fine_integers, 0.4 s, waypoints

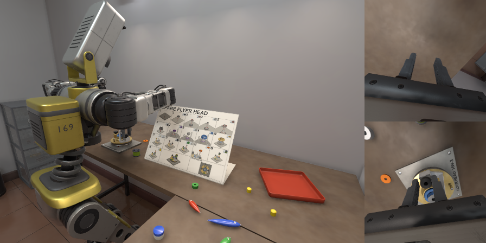R 307 144 82, 0 0 -100, -100 9 0, 28. L 380 514 147, 0 0 -100, -32 95 0, 40. Base. Camera -273 -723 453, 75 60 -28, 63 -78 1
30653,14422,8231,-21198,23150,-39,2761,38022,51403,14656,5057,-30999,-73,3989,0,0,0

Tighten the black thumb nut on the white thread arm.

30621,14438,8198,-21150,23194,-38,0,38024,51403,14657,4989,-31002,15,3989,-3,2,2
